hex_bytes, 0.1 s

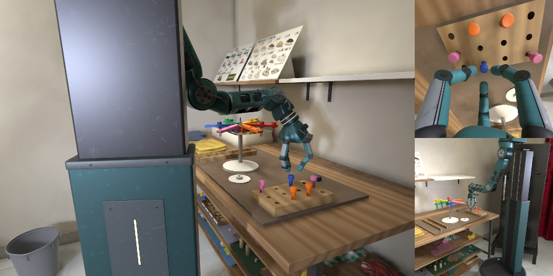R 284 283 785, 0 100 0, -93 0 37, 32, tips 0 -24 152, 21 12 152, -21 12 153. Base. Camera 401, -1 21 98, 100 3 0

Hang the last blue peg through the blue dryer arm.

800800800800800800C9A800800800800800800800800800800800800
